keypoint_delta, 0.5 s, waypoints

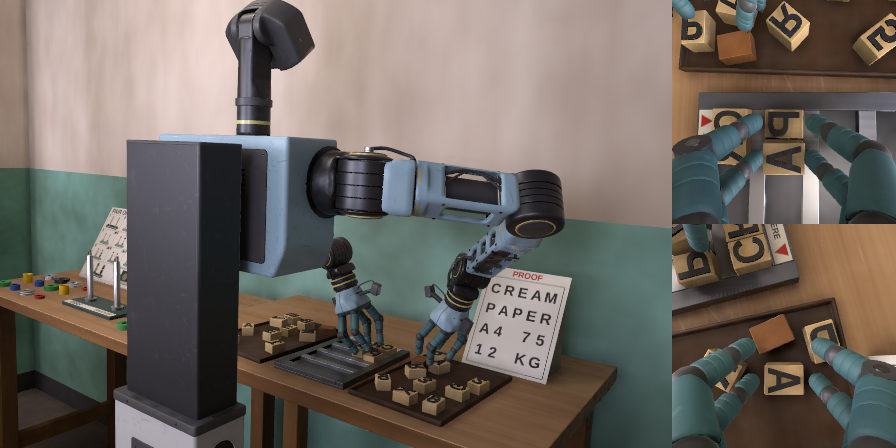R 239 439 1295, -25 92 32, 79 -1 62, 47, tips 19 -32 131, 19 31 131, -19 31 131, -19 -31 131. L 87 435 1327, 38 91 -17, -59 10 -80, 35, tips 19 26 131, 19 -26 131, -19 -26 131, -19 26 131. Base. Camera 484, 0 12 99, 100 -4 0

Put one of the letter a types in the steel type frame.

R500508501497500496504500502t500500500i500501500m500500500r500500500 L504510502491498488496502496t500500500i500500500m500506499r500495499 B500500500
